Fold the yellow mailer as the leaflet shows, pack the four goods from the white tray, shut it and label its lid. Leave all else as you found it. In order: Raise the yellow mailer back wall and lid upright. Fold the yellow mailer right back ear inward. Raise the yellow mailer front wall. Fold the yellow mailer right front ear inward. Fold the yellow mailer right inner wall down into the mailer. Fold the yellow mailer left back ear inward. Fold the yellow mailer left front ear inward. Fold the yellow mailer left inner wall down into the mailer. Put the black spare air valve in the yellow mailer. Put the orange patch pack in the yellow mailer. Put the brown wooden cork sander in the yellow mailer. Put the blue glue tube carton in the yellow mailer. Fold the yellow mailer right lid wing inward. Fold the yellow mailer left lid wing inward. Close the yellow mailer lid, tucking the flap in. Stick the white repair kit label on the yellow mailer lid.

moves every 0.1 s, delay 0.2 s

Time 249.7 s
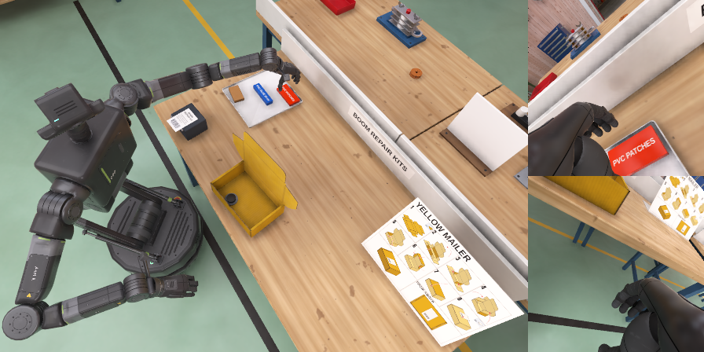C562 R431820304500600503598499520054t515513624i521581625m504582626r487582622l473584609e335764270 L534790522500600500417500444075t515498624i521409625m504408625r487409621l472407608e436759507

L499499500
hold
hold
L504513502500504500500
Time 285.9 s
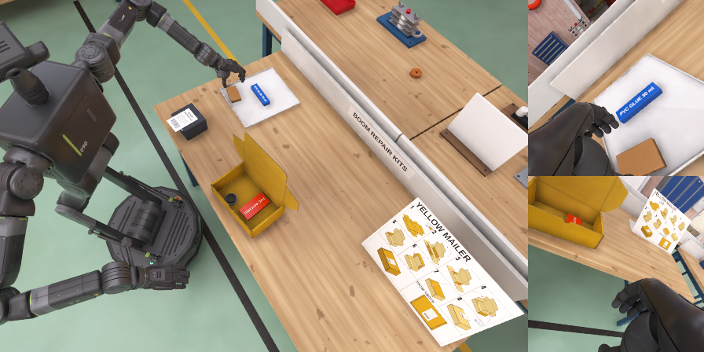C562 R431780304501600503598499520054t515513624i521581625m504582626r487582622l473584609e333730273 L470790524500600501411500455068t515495625i521411626m504411625r488411622l473409608e384702538

L500499499
Re499500501 Le496508501
hold
Le493510500
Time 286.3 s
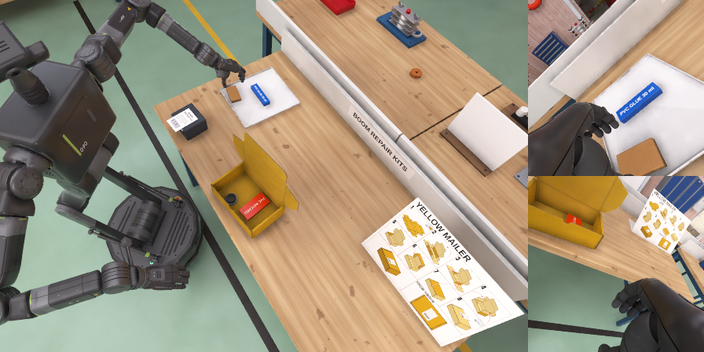C562 R431779304501600503598499520054t515513624i521581625m504582626r487582622l473584609e333730274 L470790524500600501411500455068t515495625i521411626m504411625r488411622l473409608e383704538

hold
hold
hold
hold
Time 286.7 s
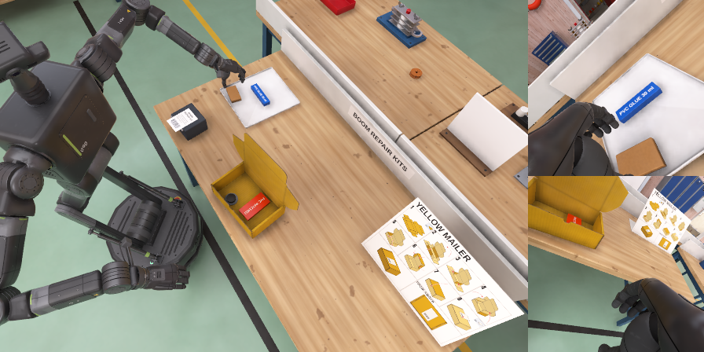C562 R431779304501600503598499520054t515513624i521581625m504582626r487582622l473584609e333730274 L470790524500600501411500455068t515495625i521411626m504411625r488411622l473409608e382707538

L500501500m500501501l500501500
L501511502500505500500t500499500r500504500l500504501
L501523504500510500500t501489500i500505500m500503500
L502529505500511500500t500499500i500502500r500501500
L501528504500508500500t500495500i500503500r500502500l500501500
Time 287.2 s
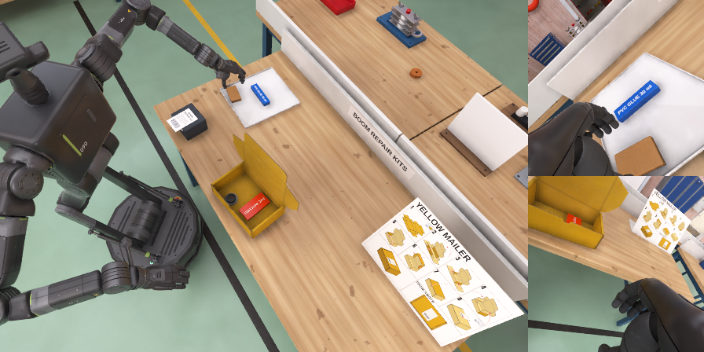C562 R431779304501600503598499520054t515513624i521581625m504582626r487582622l473584609e333730274 L470794525500600501408500460065t515492625i521412626m504412626r488414622l472412609e384706538

L500524502500504500500t501481497i500511499m500508499r500501500
L500520500t500497500i500502500m500501500
L500515499t500505500i500499500
L500511499m500497500
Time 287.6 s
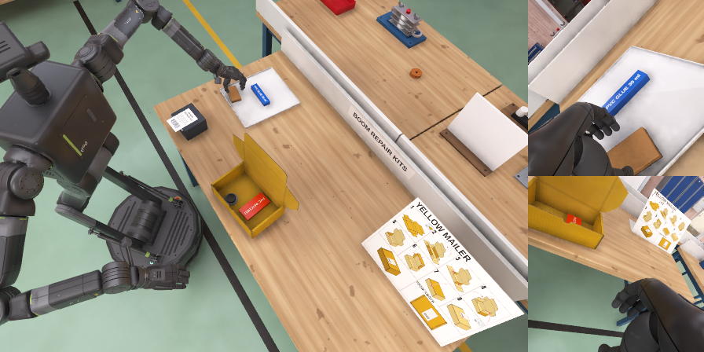C562 R431780304501600503598499520054t515513624i521581625m504582626r487582622l473584609e333730274 L470805526500600500405500467044t516479624i521421625m504418625r488415622l472413609e392703536

L498512500500500500500t501509500m500499500
L500511502t501504500
L501506501t500501500e502502498
Lt500499500e498502500
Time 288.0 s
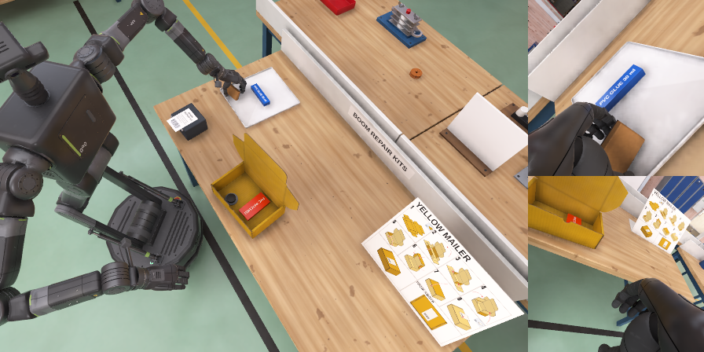C562 R431780304501600503598499520054t515513624i521581625m504582626r487582622l473584609e333730274 L470809526500600500405500468061t515492624i521416625m504415625r488415622l472413609e397703534

hold
Li500499500
Li500499500
hold
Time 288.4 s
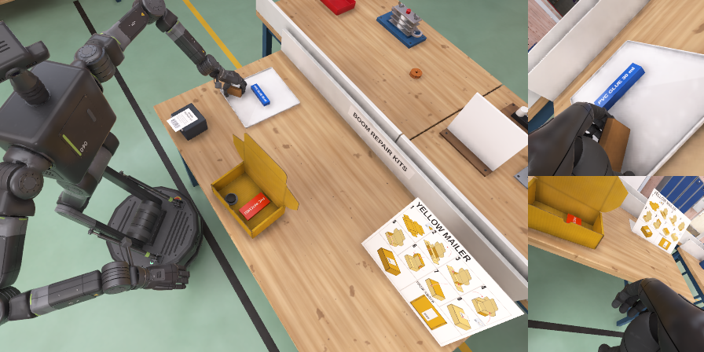C562 R431780304501600503598499520054t515513624i521581625m504582626r487582622l473584609e333730274 L470809526500600500405500468060t515491624i521416625m504415625r488415622l472413609e396703534

Lt500497500i500502500m500503500r500503500l500503500
Lt500495500i500505500m500505500r500505500l500505500
L500499500t500495500l500505500
Lt500495500i500505500m500505500r500505500l500505500
Lt500496500i500505500m500505500r500505500l500505500
Lt500496500i500505500m500505500r500505500l500505500
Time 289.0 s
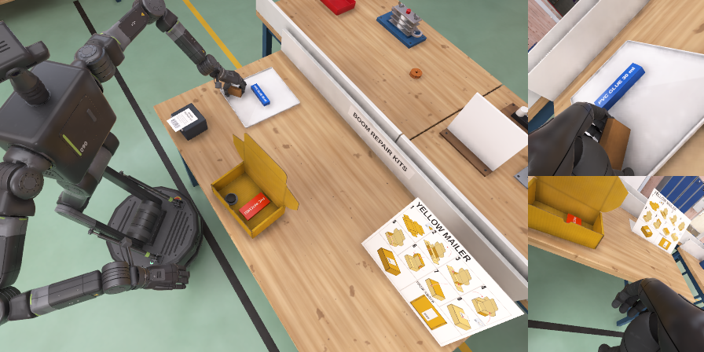C562 R431780304501600503598499520054t515513624i521581625m504582626r487582622l473584609e333730274 L470809526500600500405500468050t515486624i521421625m504420625r488420622l472419609e396703534

Lt500496500i500505500m500505500r500505500l500505500
Lt500496500i500505500m500505500r500506500l500505500
Lt500496500i500505500m500505500r500506500l500505500
Lt500496500i500505500m500505500r500506500l500505500
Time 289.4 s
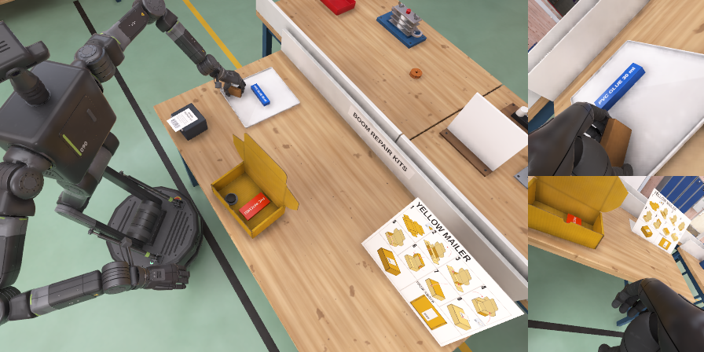C562 R431780304501600503598499520054t515513624i521581625m504582626r487582622l473584609e333730274 L470809526500600500405500468040t515481624i521427625m504427625r488427622l472426609e396703534

Lt499496500i500505500m500504500r500506500l500505500
Lt499496500i500505500m500505500r500506500l500505500
Lt500496500i500505500m500504500r500506500l500505500
Lt500495500i500506500m500505500r500506500l500505500
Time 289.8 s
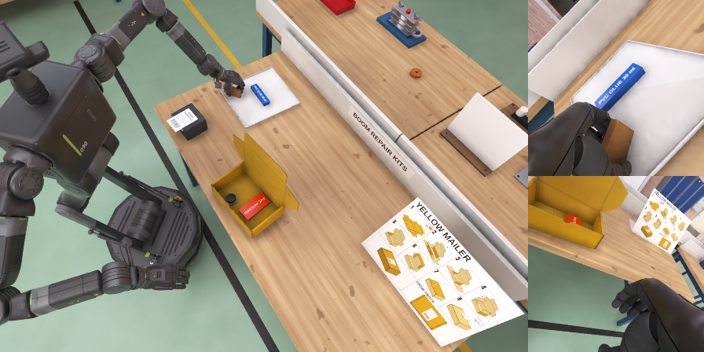C562 R431780304501600503598499520054t515513624i521581625m504582626r487582622l473584609e333730274 L470809526500600500405500468030t515477624i521432626m504433625r488434622l472432609e396703534

Lt500495500i500506500m500505500r500506500l500505500
Lt500495500i500506500m500505500r500506500l500505500
Lt500495500i500506500m500505500r500506500l500506500
Lt500495500i500507500m500505500r500506500l500506500
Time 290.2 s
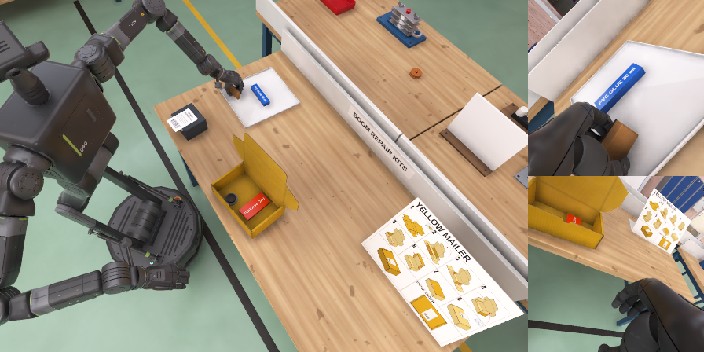C562 R431780304501600503598499520054t515513624i521581625m504582626r487582622l473584609e333730274 L470809526500600500405500468018t515472624i521438626m504439625r488442622l472438609e396703534

Lt500499500i500502499m500505500r500505499l501506500
Lm500505500l501505500
L500495500m500505500r500501499
L500486500t500494499i500504500m500500499
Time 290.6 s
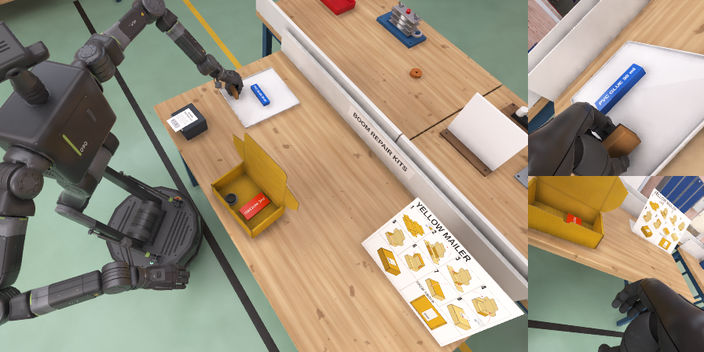C562 R431780304501600503598499520054t515513624i521581625m504582626r487582622l473584609e333730274 L470809526500600500405500468014t515471625i521441626m504444626r488447622l473445609e396703534

L500470499t500488497i500506499m500500499
Re500501500 L500452498t501484496i500508498m500501498r500501500e463498512
L498444493500502500500m500503498
L494446484500505501500t501487496i499508497
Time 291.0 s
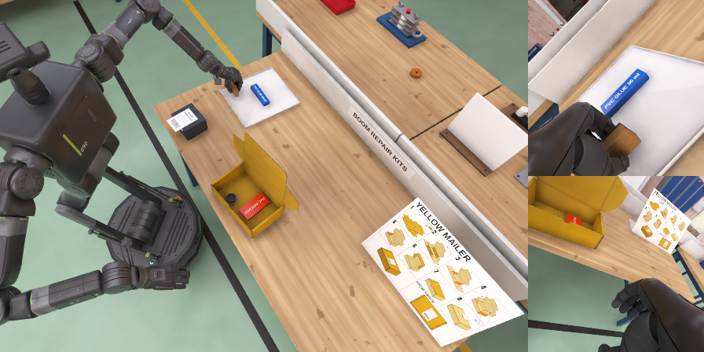C562 R431779304501600503598499520054t515513624i521581625m504582626r487582622l473584609e333730274 L471799526501600500405501467012t515470625i521442626m504444625r487447622l473447609e387703537

L491458468500509500500r501503499
L487477451500513500500
L484489440500515500500
L483495434500517500500
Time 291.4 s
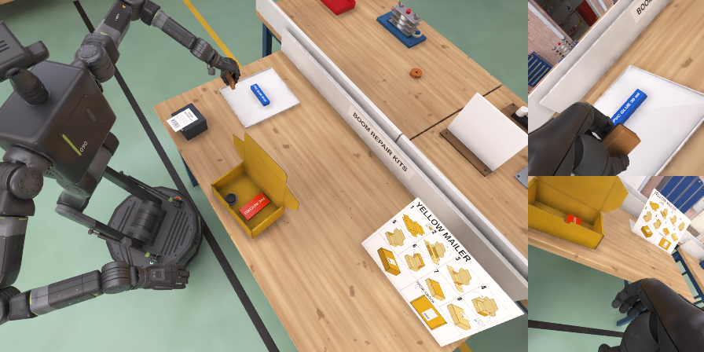C562 R431779304501600503598499520054t515513624i521581625m504582626r487582622l473584609e333730274 L467783515500600501402500478011t515470624i521442626m504444625r488448622l473447609e377702539

L482497433500518500500
L481497433500518500500
L481496433500517501500
L482497432499517501500
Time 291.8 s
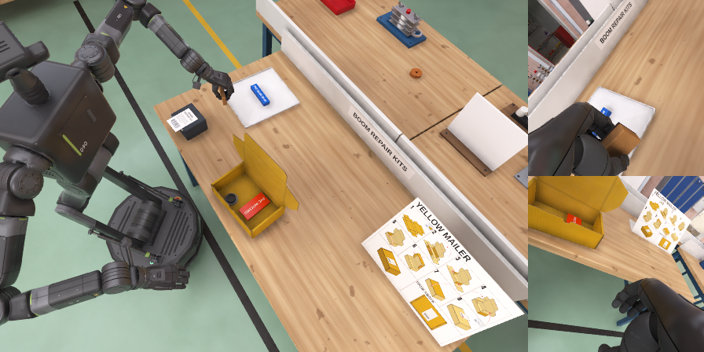C562 R431780304501600503598499520054t515513624i521581625m504582626r487582622l473584609e333730274 L460781489501600501400501501011t516470624i521442626m504444625r488448622l473447609e382702538

L484497434499517501500
L486498433500517500500e547503482
L489498432500517500500e553503475
L493499433500517500500t499487496m501502499r500502499e556502469
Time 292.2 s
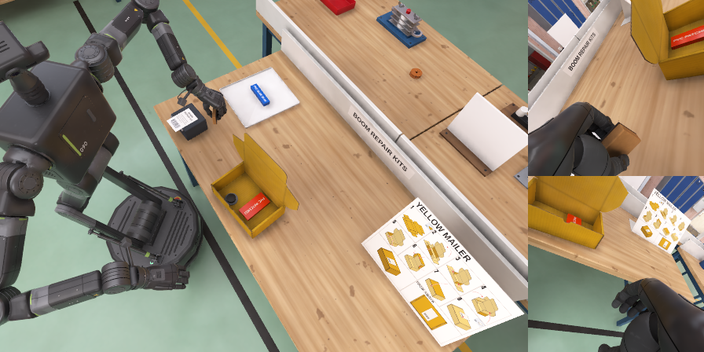C562 R431779304501600503598499520054t515513624i521581625m504582626r487582622l473584609e333730274 L454780462500600501403500525011t516470624i521442626m504444625r488448622l473447609e397703534

L497500433499517501500e556503462
L504499435500516500500e555501456
L514499439500515500500
L523498442499516500500
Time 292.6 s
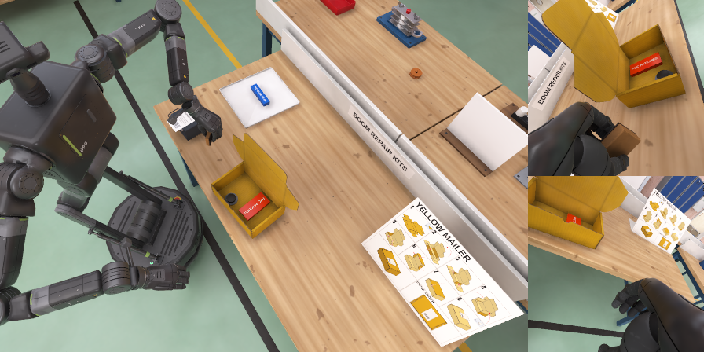C562 R431780304501600503598499520054t515513624i521581625m504582626r487582622l473584609e333730274 L453780435500600501411500546012t515470624i521442626m504444625r488448622l473447609e420704520

L533498446499516500500
L541497450499516500500e532489452
L546497451500516500500
L549496451500516500500
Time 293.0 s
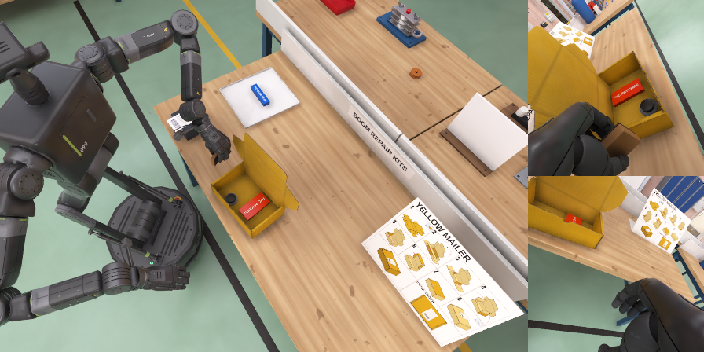C562 R431780303501600503598499520054t515513624i521581625m504582626r487582622l473584609e333730274 L465780413499600501424499564012t515470624i521442626m504444625r488448622l473447609e436702501

L543500457499514499500
L532505470499510499500
L519508483499506499500
L507505495
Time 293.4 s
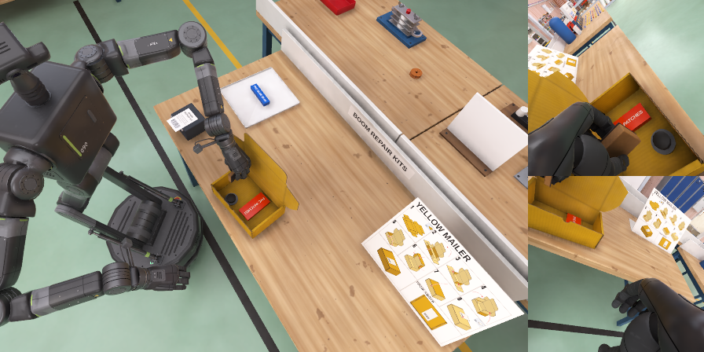C562 R432780303501600503598499520054t515513624i521581625m504582626r487582622l473584609e333730274 L483781396500600501437499578012t515470624i521442626m504444625r488448622l473447609e444699482

hold
hold
hold
hold
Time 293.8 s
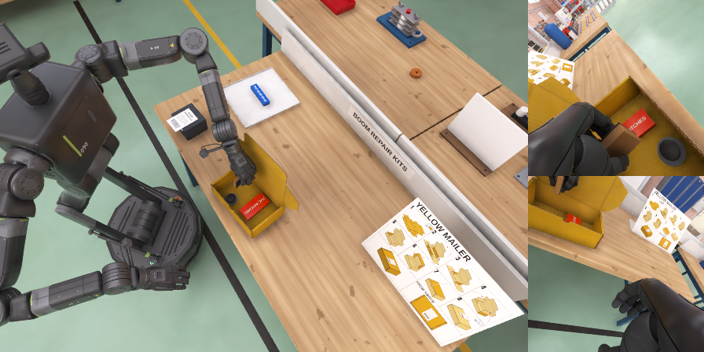C562 R431780303501600503598499520054t515513624i521581625m504582626r487582622l473584609e333730274 L484782394500600500439500579012t515470624i521442626m504444625r488448622l473447609e445700480

L500499501t500487497m500502500r500503498
L501508501500498500500
L504525499500495500500e502515490
L505539499500495500500e502524486
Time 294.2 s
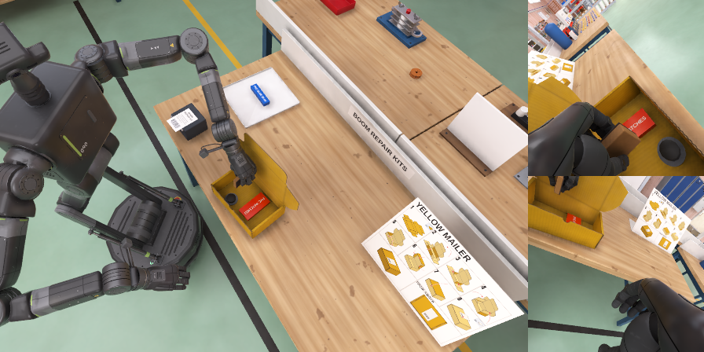C562 R432780303501600503598499520054t515513624i521581625m504582626r487582622l473584609e333730274 L485783394500600500438500579012t515470625i521442626m504444625r487448621l473447609e445701480

L505542500500496500500e501527487
L503539502e499527491
L502537503e498526492
L501531503e498521492
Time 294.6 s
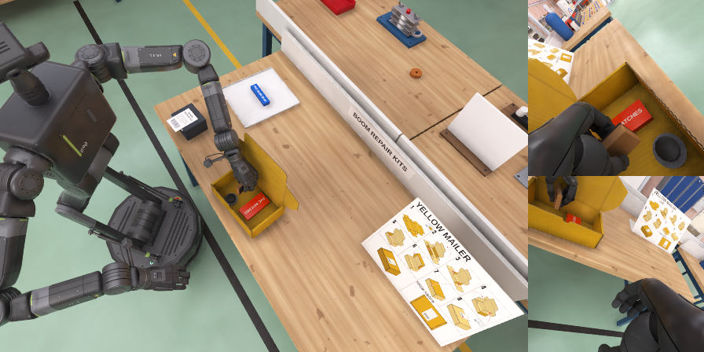C562 R432780303501600503598499520054t515513624i521581625m504582626r487582622l473584609e333731274 L487799394499600501434499575012t515470625i521442626m504444625r487448621l473447609e446710475

L501525503
L500515501
hold
L499501501
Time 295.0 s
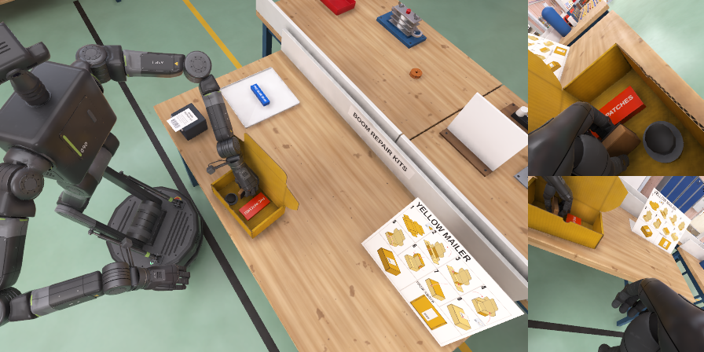C562 R432780303501600503598499520054t515513624i521581625m504582626r487582622l473584609e333730274 L487809394500600500434500575012t515470625i520442626m504444625r487448621l473447609e445717472

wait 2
Lt500493498i500504499m500501499r500501500
Lt499500500i500501500m500501500r500501500
Lt500501500i500499500m500499500r500499500l500499500
Lt500501500i500498500m500498500r500498500l500498500
Lt500502500i500497500m500497500r500497500l500497500
Lt500503500i500497500m500496500r500497500l500496500
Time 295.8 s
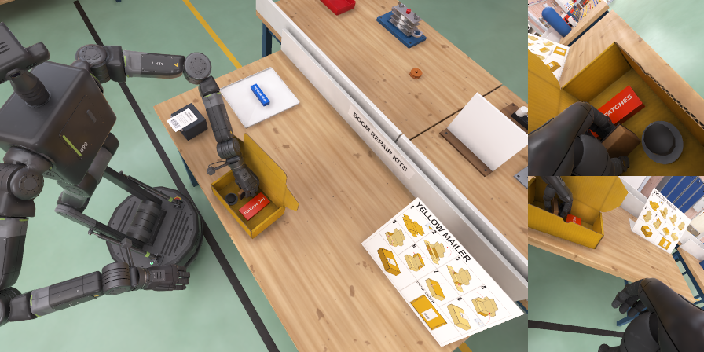C562 R431780303501600503598499520054t515513624i521581625m504582626r487582622l473584609e333730274 L487809394500600500434500575014t515471625i521441626m504443625r487447621l473446609e445717472

Lt500508500i500489500m500489500r500491500l499489500
Lt500515499i500482499m500485500r500486500l500480500
Lt500521499i500475499m500484500r500482501l499482501
Lt500520498i500479498m500487500r501487501l500487500
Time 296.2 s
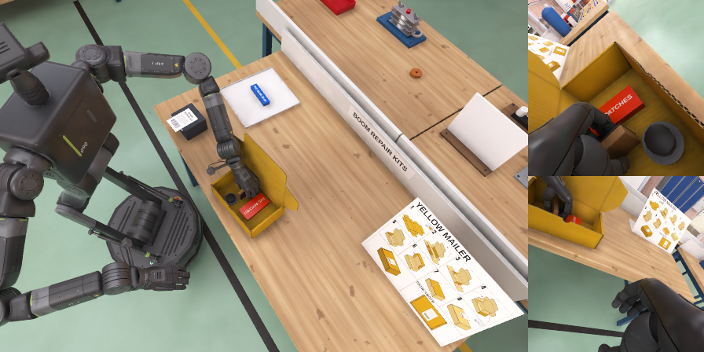C562 R431780303501600503598499520054t515513624i521581625m504582626r487582622l473584609e333730274 L487810394500600500434500575029t515477624i521432625m504433625r487438621l472434610e445718472

Lt500511499i500485498m500489500r500488500l500491499
Lt500498501i500497500m499491501r500493500
Lt500492501i500506502m499492501
Lt500492501i500509502
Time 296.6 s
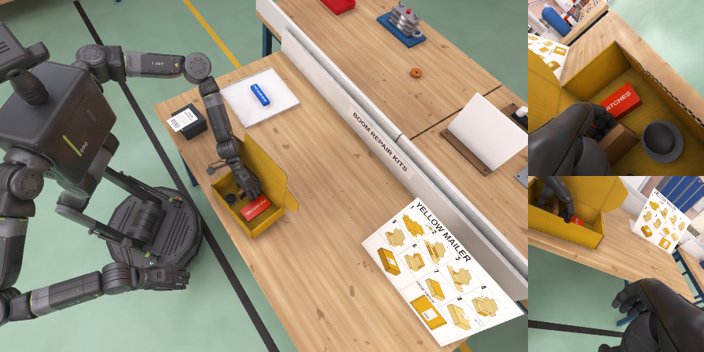C562 R431780303501600503598499520054t515513624i521581625m504582626r487582622l473584609e333730274 L487810394500600500434500575063t515495623i521412623m504422624r487423622l472420609e445718472

Li500505501m500498501
Lt501479497i500512499m500507499
Lt503466492i500519497m501512498
Li500517497
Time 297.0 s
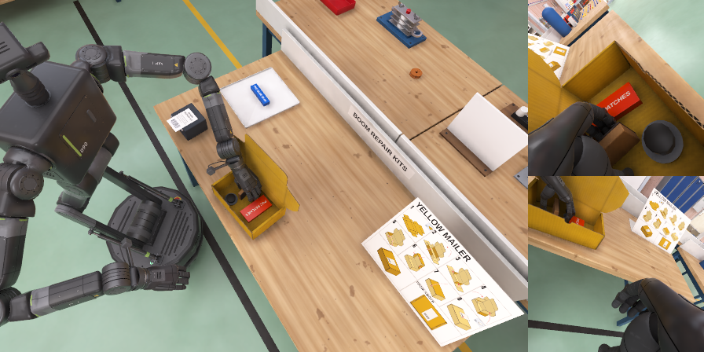C562 R431780303501600503598499520054t515513624i521581625m504582626r487582622l473584609e333730274 L487810394500600500434500575049t515483624i521420625m504419625r487421622l472418609e445718472

Lt499514502i501494501m500497501r500501500l500501500
Lt498528505i501486502m500492502r500499500l501500500
Lt498530504i500484502
Lt499511501i500487501m500495501r500499500
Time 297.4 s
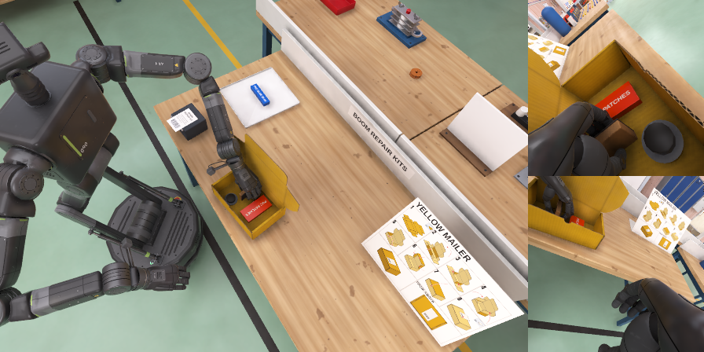C562 R431780303501600503598499520054t515513624i521581625m504582626r487582622l473584609e333730274 L487810394500600500434500575036t515476623i521427624m504424625r487421622l472418609e445718472

L500495501t500501501
L500486501t500497500
L500473500i500502500
L498461500i500506500m500501500
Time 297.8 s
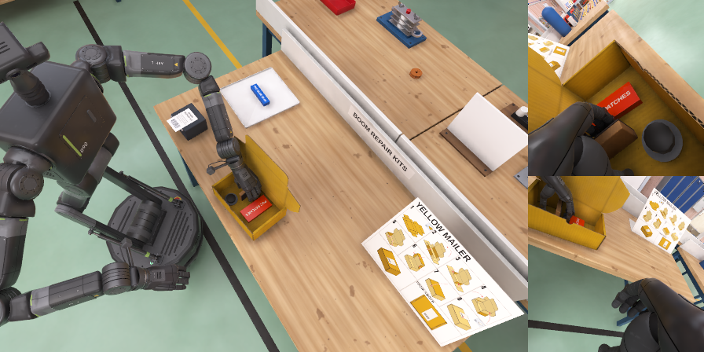C562 R432780303501600503598499520054t515513624i521581625m504582626r487582622l473584609e333730274 L487808394500600500434500575055t515487625i521414625m504419625r487420622l473418609e445716473

L495451500500499500500e502467511
L490445500
L480451509500496500500
L467469526500491500500i500501500
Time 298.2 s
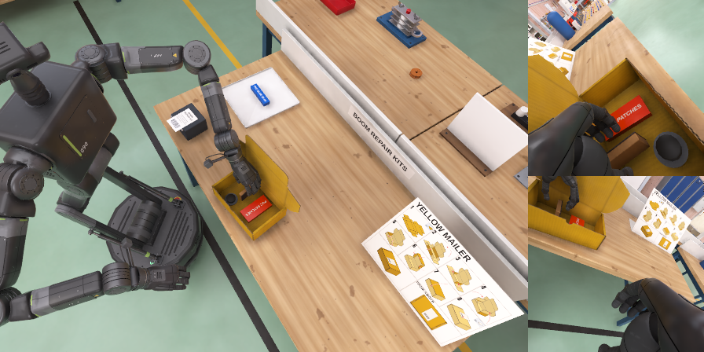C562 R432780303501600503598499520054t515513624i521581625m504582626r487582622l473584609e333730274 L486790393500600500433500574051t515486624i521420626m504420625r487420622l473418609e446705477

L458485542500487500500
L453493551500485501500e479503550
L452497553500484501500e475506550
L452498554500484501500e471507548
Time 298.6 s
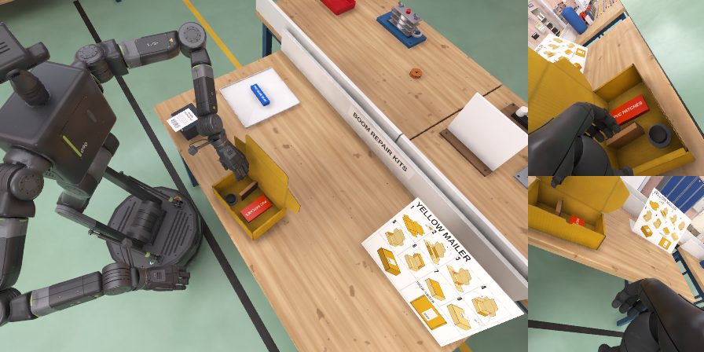C562 R431780303501600503598499520054t515513624i521581625m504582626r487582622l473584609e333730274 L471781407501600500423500563050t515486624i521421626m504420625r487420622l473418609e439703495

L455498555500484500500e467505547
L460499559501484500500
L469500562501484501500
L476501566501484501500
